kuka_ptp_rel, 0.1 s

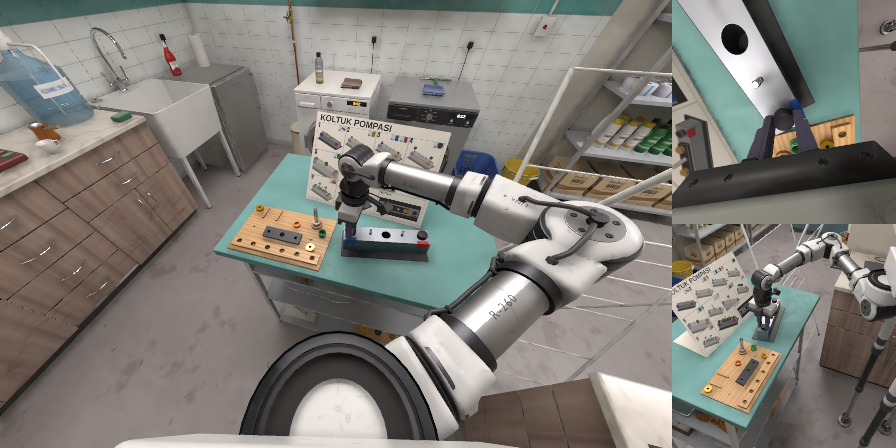R joints 64 102 -93 118 -80 82 162, 670 -33 953, 0 1 -100, -94 33 0, 26. Torso joints 666. Camera 248 2 1455, 66 1 -75, 2 -100 0

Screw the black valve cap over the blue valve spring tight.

GRIP(41.4)
